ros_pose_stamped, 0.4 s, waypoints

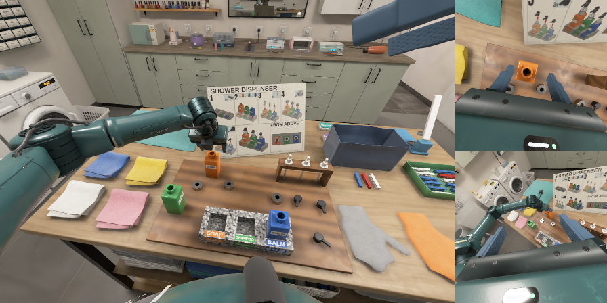R 346 -114 541, 51 71 -49, 71 -67 -22, 110. L 601 135 152, 42 -1 -91, 0 -100 1, 68. Base. Camera 113 13 579, 74 11 -66, 14 -99 0
right_pose: {position: {x: 0.3462, y: -0.1138, z: 0.5408}, orientation: {x: -0.812, y: -0.291, z: -0.416, w: 0.287}}
right_gripper: {position: 0.1100}
left_pose: {position: {x: 0.6014, y: 0.1346, z: 0.1520}, orientation: {x: 0.976, y: 0.000, z: 0.216, w: 0.004}}
left_gripper: {position: 0.0684}
base: {forward: 0.0000, left: 0.0000, turn_left: 0.000}

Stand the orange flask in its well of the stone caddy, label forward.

right_pose: {position: {x: 0.3461, y: -0.1141, z: 0.5408}, orientation: {x: -0.812, y: -0.291, z: -0.416, w: 0.287}}
left_pose: {position: {x: 0.6084, y: 0.1417, z: 0.1480}, orientation: {x: 0.976, y: 0.000, z: 0.217, w: 0.003}}
